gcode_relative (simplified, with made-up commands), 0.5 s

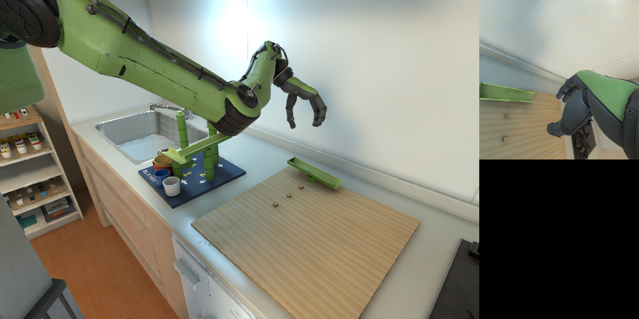R 429 -596 251, -36 -11 -92, 25 -97 2, 55, tips 15 12 124, 21 81 125, 4 82 125, -12 82 122. Base. Camera -321 -507 532, 87 13 -48, 13 -99 -3

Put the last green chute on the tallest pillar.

G91 G1 X0.4 Y0.4 Z-31.7 A0.0 B0.0 C0.0 S54.6
